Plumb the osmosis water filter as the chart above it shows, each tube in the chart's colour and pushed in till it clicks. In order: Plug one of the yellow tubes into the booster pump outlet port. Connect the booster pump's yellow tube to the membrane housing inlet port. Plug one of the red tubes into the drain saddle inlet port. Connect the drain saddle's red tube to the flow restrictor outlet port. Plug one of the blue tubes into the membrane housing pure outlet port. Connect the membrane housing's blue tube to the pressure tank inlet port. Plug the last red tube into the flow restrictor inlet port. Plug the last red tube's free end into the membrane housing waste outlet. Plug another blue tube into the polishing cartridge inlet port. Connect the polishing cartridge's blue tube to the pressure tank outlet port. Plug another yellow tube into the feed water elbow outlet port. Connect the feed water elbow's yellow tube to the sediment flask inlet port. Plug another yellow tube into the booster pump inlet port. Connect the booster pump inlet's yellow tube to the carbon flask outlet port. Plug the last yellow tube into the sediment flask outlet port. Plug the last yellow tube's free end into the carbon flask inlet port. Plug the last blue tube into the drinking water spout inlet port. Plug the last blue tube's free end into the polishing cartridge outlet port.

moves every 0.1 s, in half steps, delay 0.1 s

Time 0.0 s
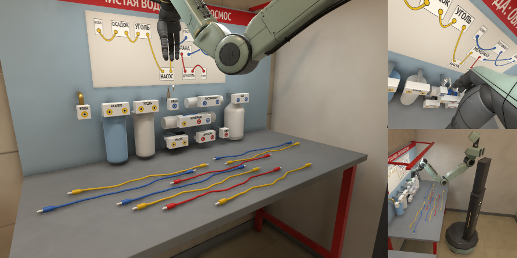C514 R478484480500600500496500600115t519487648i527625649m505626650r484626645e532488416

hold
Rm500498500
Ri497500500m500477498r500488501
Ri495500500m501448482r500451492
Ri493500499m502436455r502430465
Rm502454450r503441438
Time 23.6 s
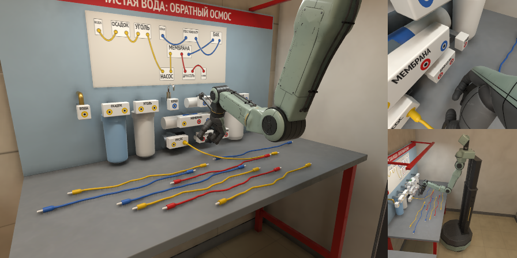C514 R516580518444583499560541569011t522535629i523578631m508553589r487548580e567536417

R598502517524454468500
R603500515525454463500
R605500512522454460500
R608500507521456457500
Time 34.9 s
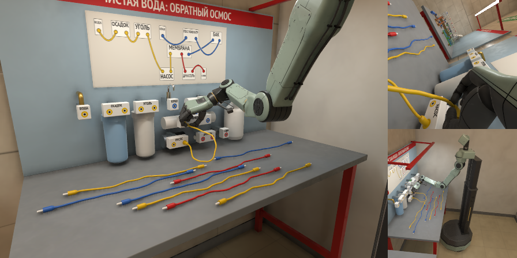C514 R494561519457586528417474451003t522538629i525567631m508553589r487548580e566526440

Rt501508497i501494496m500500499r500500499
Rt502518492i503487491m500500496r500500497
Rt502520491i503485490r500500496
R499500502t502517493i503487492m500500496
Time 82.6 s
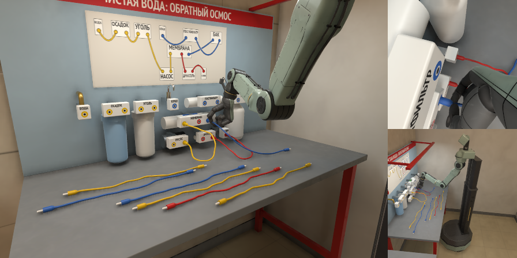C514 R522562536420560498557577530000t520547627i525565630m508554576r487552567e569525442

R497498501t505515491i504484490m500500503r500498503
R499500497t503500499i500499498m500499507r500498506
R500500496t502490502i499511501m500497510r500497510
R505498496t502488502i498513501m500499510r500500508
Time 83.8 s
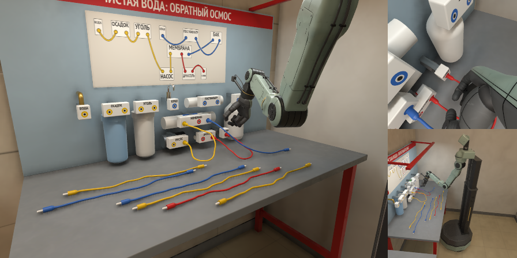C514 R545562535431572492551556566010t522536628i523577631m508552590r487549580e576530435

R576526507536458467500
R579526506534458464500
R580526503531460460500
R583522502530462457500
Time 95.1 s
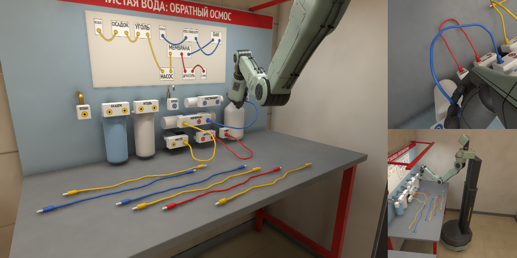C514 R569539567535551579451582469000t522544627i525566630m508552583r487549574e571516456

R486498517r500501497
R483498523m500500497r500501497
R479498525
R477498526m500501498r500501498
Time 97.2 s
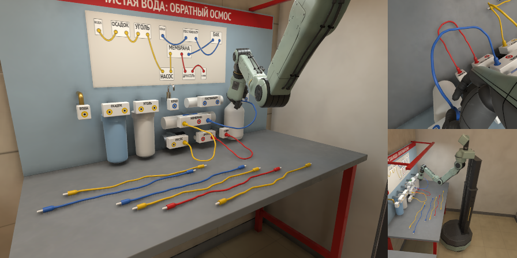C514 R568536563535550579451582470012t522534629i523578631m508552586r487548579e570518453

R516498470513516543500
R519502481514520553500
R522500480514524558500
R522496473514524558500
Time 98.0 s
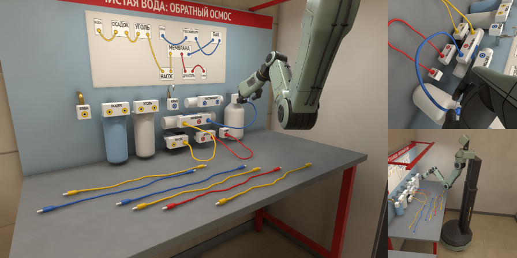C514 R574535548520558579404526506011t522535629i523578631m508553590r487548579e584532430

R522518423500534555500
R520530409495538552500
R518546400491538541500
R515560397488536530500
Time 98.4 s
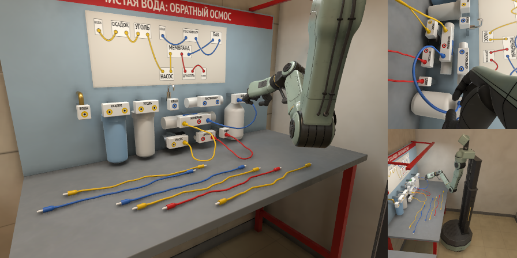C514 R579539531515565574406486531011t522535629i523578631m508553590r487548579e583539406

R514570396485534519500
R511574397483530511500
R512576395479524500500
R512576395479520493500
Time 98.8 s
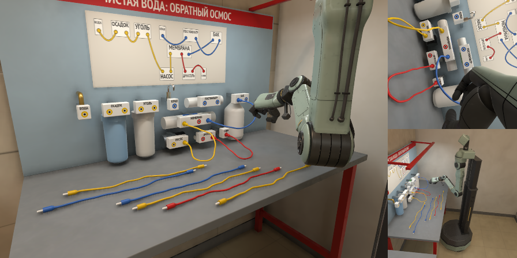C514 R582553507520576562421475556011t522535629i523578631m508553590r487548579e576540378

R513570400480518487500
R514564407482514483500
R513564423484510484500
R513566439486508488500
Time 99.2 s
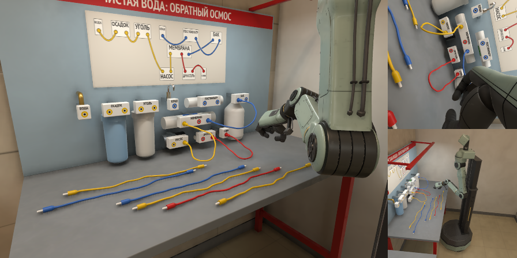C514 R585569484534581547428490569011t522535629i523578631m508553590r487548579e572534356

R508564461490504493500
R503558481496502495500
R502540492
R501516498
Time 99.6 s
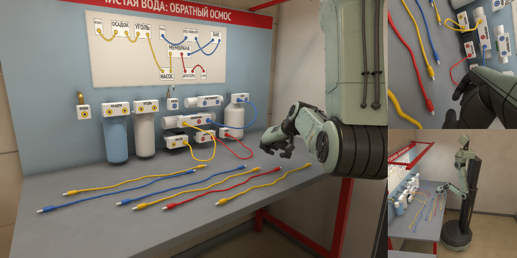C514 R588585474541582540431500572011t522535629i523578631m508553590r487548579e571531348

R500502500
hold
hold
R497520501
R496548500501500498500i500499500
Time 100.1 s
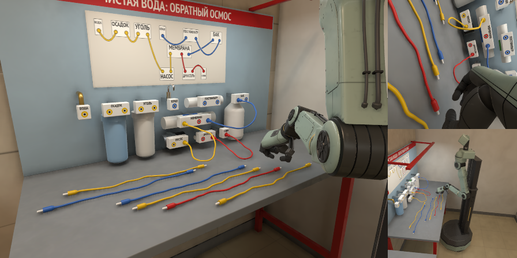C514 R588585474541582540431500572011t522535629i523578631m508553590r487548579e571531348

R498556499t500503500i500496500
R499550497t500504500i501495500
R499532497t500504500i501495500
Ri501495500
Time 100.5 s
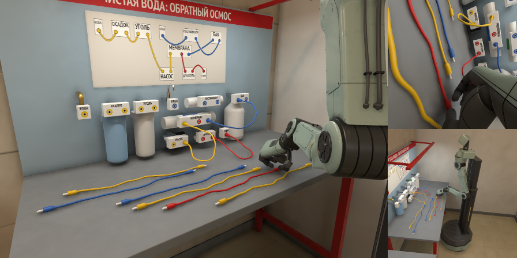C514 R587596474542581540431500572007t522537629i524575631m508553590r487548579e572532349

Ri500495500
Rt500502499i500495500
Rt500500499i500498499m500500499
Rt501506496i501494496m500500496r500501497
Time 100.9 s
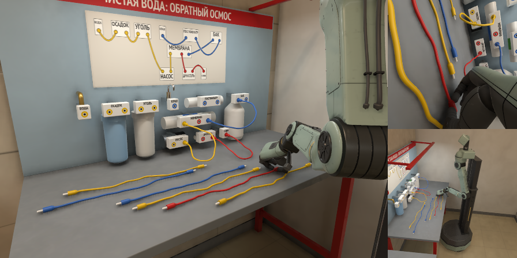C514 R587597474542581540431500572003t522539629i524570631m508553590r487548579e572532349

Rt502511494i502490494r500500496
R500486500500498500500m500500496
R499464502i502491496m500500496r500500497
R493456508493496505500t501508496i501493497m500500496r500500497
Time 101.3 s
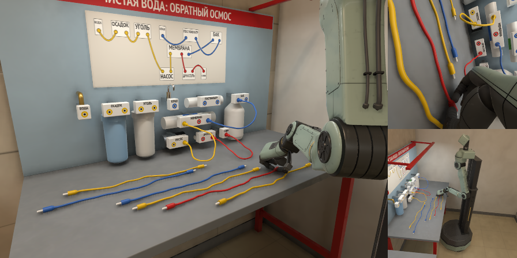C514 R587595474542581541430500571002t522540628i525569629m508553585r487548576e572531349

R485462515483492514500t500504498i500497499m500500496r500500497
R467474535480482516500m500500496r500501497
R447492560476470514500t501506497i501495498m500500496r500501497
R429496575477468508500t501508496i501494497m500500497r500501497
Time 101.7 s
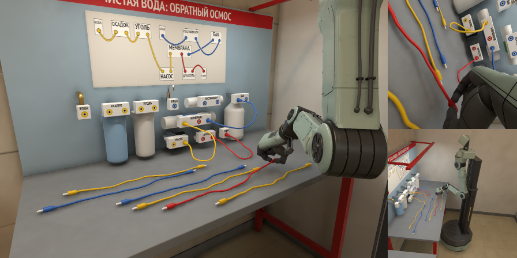C514 R583589477533588535425501566002t522540628i524569630m508553580r487549572e573535357

R418488579484470500500t501509495i501492496m500501497r500501497
R409480576489470494500t502511494i502491495
R397476572493470487500r500501498
R391474566498468483500t502513494i502488495r500501499
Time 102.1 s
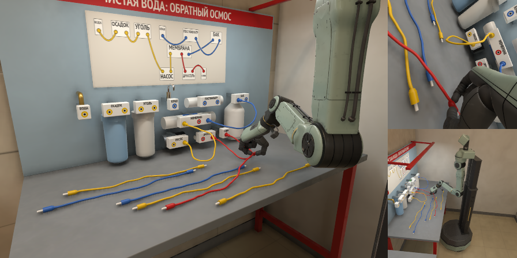C514 R563586496526592530411511544002t522540628i525569629m508554576r487550568e580540387

R392478560502460476500
R403484552505454471500
R421490541507450470500
R439496533508446468500
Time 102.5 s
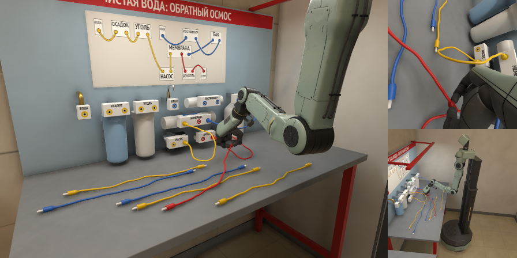C514 R543582507533586539406527520002t522540629i524568630m508554576r487551567e576539403

R453500527508446468500t502514493i503487493
R464504524507448470500
R472508521507448470500
R478510520506448472500
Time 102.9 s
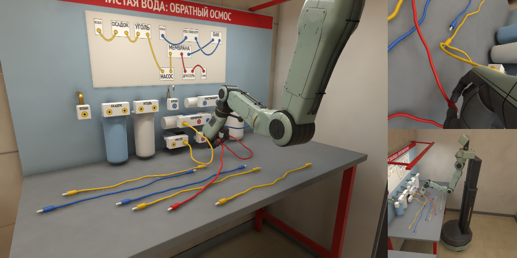C514 R532582515533575558415550484002t522540628i527568630m508554576r487551567e570537413

R480512521504450472500
R478512529504456477500
R466510545502466483500
R460506556502476488500
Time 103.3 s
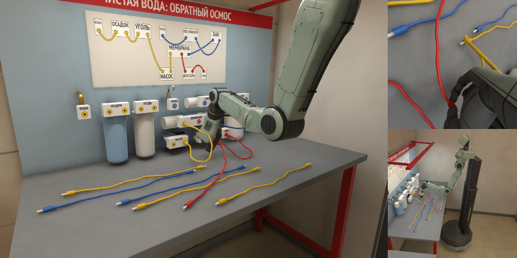C514 R527584521523566571438567458001t521541628i527568631m508554576r487551567e565535419

R464500553501488494500
R471498541
R485498519500498500500
hold
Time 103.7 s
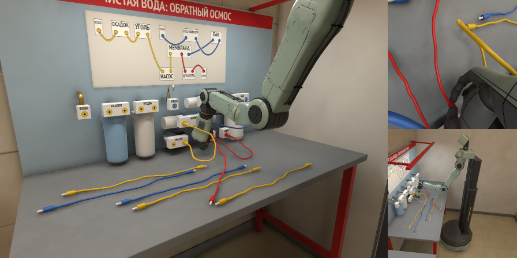C514 R518585533519564574448571452001t521541628i527568631m508554576r487551567e558529431

R501500498t502511495i499489494
R500498500499500502500t502507498i498493497m500501499r500501499
Rt502506498i499494497
Rt502507497
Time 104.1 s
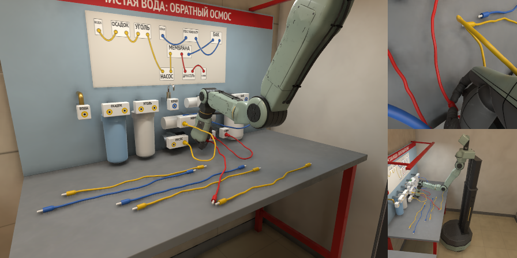C514 R518584533519565574448570452002t521540629i524568631m508554576r487552567e558529431

hold
Rr500500501
R504500502
R509500505
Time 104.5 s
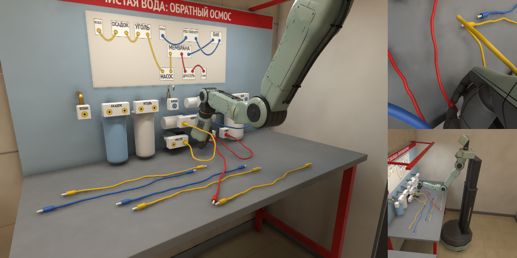C514 R518584533518565574447570452003t522540629i524568631m508555575r487552567e558529431

R508498507
R501498507
hold
hold
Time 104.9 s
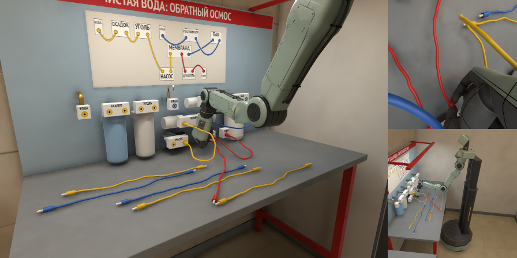C514 R519584534518565574447570452003t522540629i524568631m508555575r487552567e559529432

hold
R498498504t500507497m500499500
R496498507
R495498509
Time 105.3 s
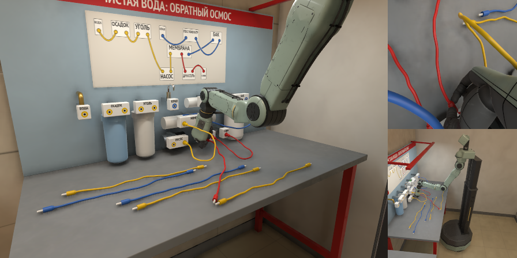C514 R519584535518565574447570452002t521540629i524568631m508554575r487552567e558529432

R496500507
R498500504
Rt500507497i501493497
hold
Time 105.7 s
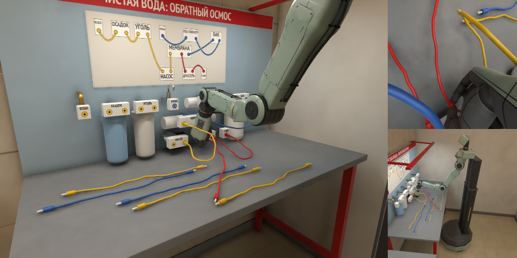C514 R518584536519565574448570452002t521540629i524568631m508554575r487552567e558528434

hold
hold
hold
R496502500t500509496i502492495m500500501r500499500
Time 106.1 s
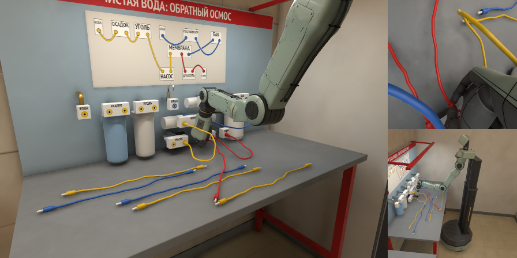C514 R518584536518565574447570452002t520540629i524568631m508554575r487552567e558528434

R494502499t501513494i503488493
R494502499t501515493i503486492
R494502499t501518491i502484491
R494504499t501521489i501483489
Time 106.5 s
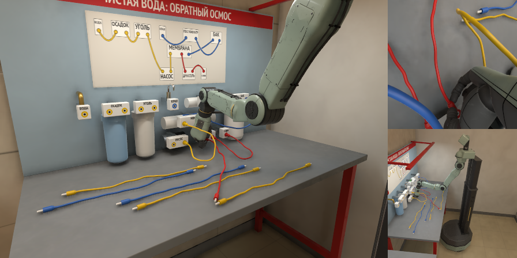C514 R518584536519564574447570452002t521540629i527567631m508554576r487551568e557528434

R495504502t502523487i501481487
R494504503t502526485i502479485
R490504506t503528483i503476483
R489502508
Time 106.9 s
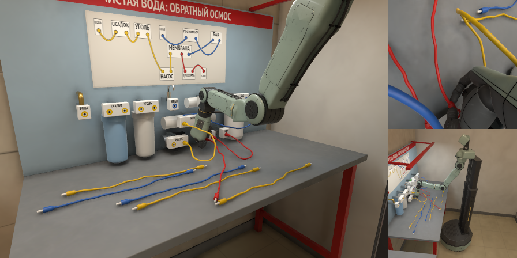C514 R518584536519565574447570452002t520540629i526567631m508554576r487551568e557527434

R488502509
R486502513i505476482
R485500515
hold
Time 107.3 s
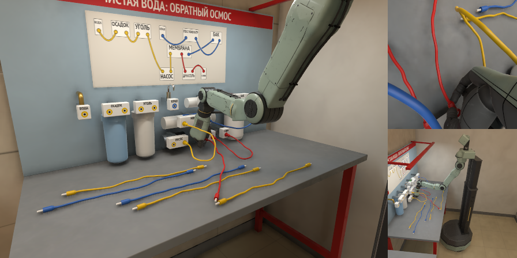C514 R516584537519565574447570452002t521540629i525567631m508554576r487551568e556526436

hold
hold
R497498501t502523486i505480486
R500498500t501509496i502491496
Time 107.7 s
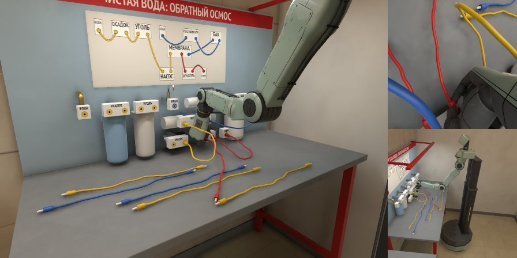C514 R516585538519565574447570452002t521540629i524567631m508554576r487551568e556526436

R500500500t500499500i500499500
R500500500i500501500
R505500496498502499500t500499500
R507500492496504495500t500499500i500501500
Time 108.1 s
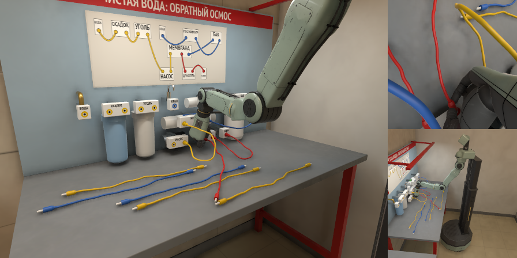C514 R516584537519565574447570452004t521538629i524569632m508554576r487551568e556526436

R509502487494506494500t500497500i500502499
R510504485495506497500t501495499i499507498m500499503r500499503
Rt501497499m500500507r500499506
Rt501500500i499504500m500500507r500499506
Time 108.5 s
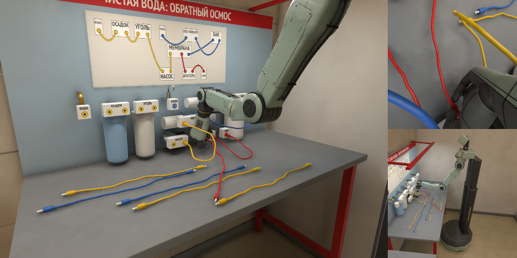C514 R518585535523567571447570452010t521534629i524574630m508553578r487551569e556526436

R500500500498500499500t501503500m500500507r500499507
Ri500499500m500499506r500499506
Rt500502500i500499500m500499505r500499505
Rm500500503
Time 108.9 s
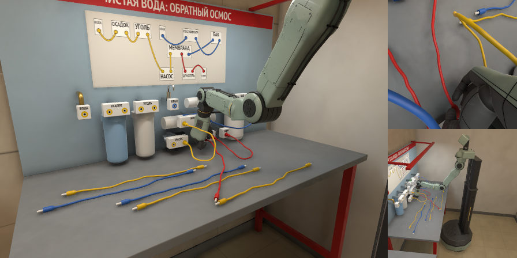C514 R519585535524567570448570451008t522537629i523576631m508552587r487549578e556526436

hold
R498498499i500498500m500500501
Rt500504500i501495500
R500500500
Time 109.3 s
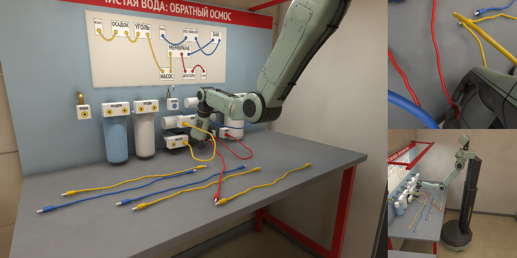C514 R518585535523567570448570451007t522537629i524575631m508552589r487549579e556526436

Ri501495500
Rt500503500i500495500
Ri500495500
Rt500499499i500499499
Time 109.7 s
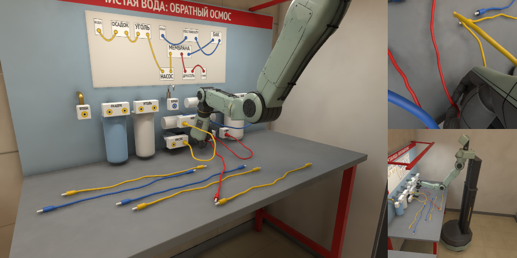C514 R518585535523567570448570451000t522541629i524569631m508552589r487549579e556526436

Rt501509495i502491495m500500498r500500499
Rt503519489i504483488m500500496r500500496
Rt503526484i505477483
Rt503525485i505477484m500500496r500500496
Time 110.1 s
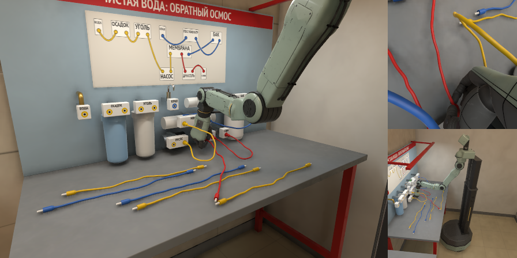C514 R519585535524567570448570451000t523543628i525566629m508552587r487549577e556526436

R499500502t503522488i505479487m500500496r500500497
R498500504t503524486i505478485m500500496r500500497
R495500509i505477485m500500496r500501497
R491500516m500500496r500501497
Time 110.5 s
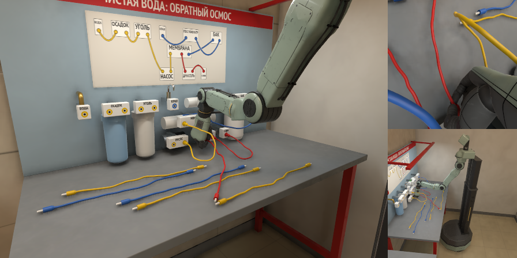C514 R519585535524567570448570451000t523545627i525565629m508552582r487549573e556526436

R487498520m500500496r500501497
R484496525
R483494527m500501498r500501497
R482494529
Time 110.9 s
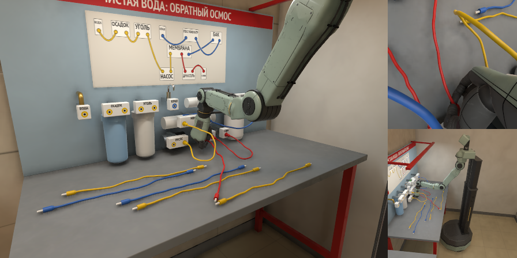C514 R518585536524567570448570451000t523545627i525565629m508552577r487550569e555525438

R482496524
R483496523
R491496513
R496498503
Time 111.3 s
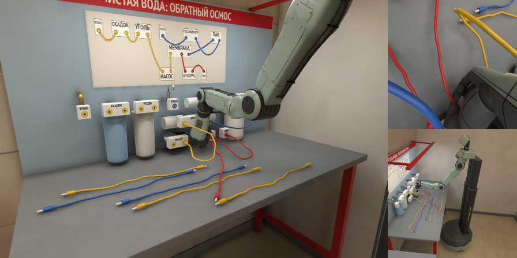C514 R518585536523567570448570451000t523545627i525565629m508553577r487551568e555525438

R497500501
hold
hold
R497500501t502522487i504480487r500501501
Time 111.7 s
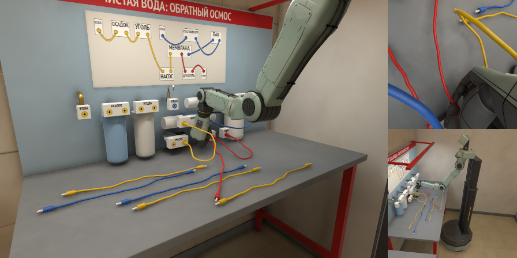C514 R518585536523567570448570451000t523545627i525565629m508553577r487551568e556526437

R500500500t501510494i502492494m500499505r500499505
Rt499496501i499507500m500498509r500497508
R500498496t499491502i498512501m500500508r500498507
R501484473t499490503i498513502m500501508r500499507
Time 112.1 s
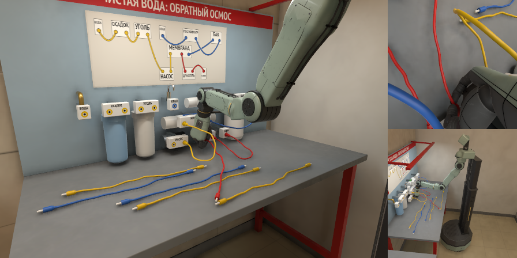C514 R518585536523567570447570451000t523543628i525568629m508552583r487549574e556526437

R503464454501502503500t499492501i498508501r500500505
R519442458502506513500t500498499i499502500
R536422472503510524500
R545412477501514532500i500499500
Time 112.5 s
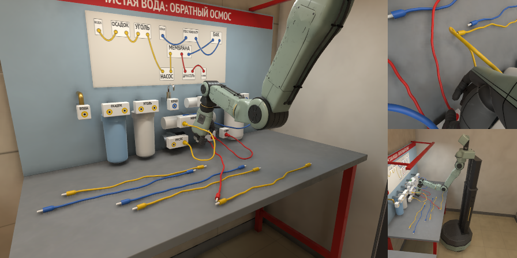C514 R521575528521568570441566453012t522535629i523578630m508553589r487548580e559530430

R548408474500516538500
R539412453494522545500t500499501
R520424417485528549500
R497446389474532547500
